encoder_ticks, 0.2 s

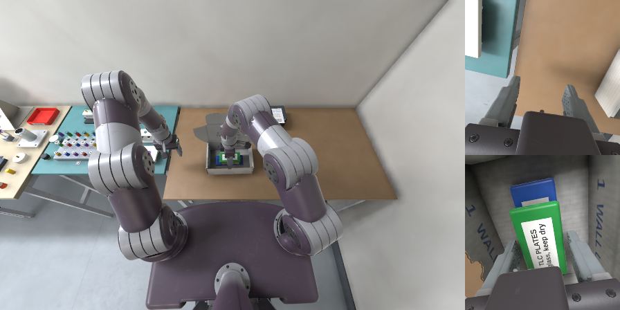R joints -25 54 25 77 0 25 -64, 454 -2 53, -1 -1 -100, 100 0 -1, 67. L joints 12 41 16 102 0 21 -10, 439 273 130, 0 0 -100, 4 -100 0, 60. Torso joints 777. Base. Camera 10 -1 856, 49 -2 -87, -3 -100 0
1759,2666,2327,2920,2044,2329,1316,67,2190,2519,2232,3206,2045,2282,1934,60,777,0,0,2048

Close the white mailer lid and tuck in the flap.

1757,2658,2326,2925,2044,2335,1318,71,2190,2519,2232,3206,2045,2282,1934,60,777,0,0,2048
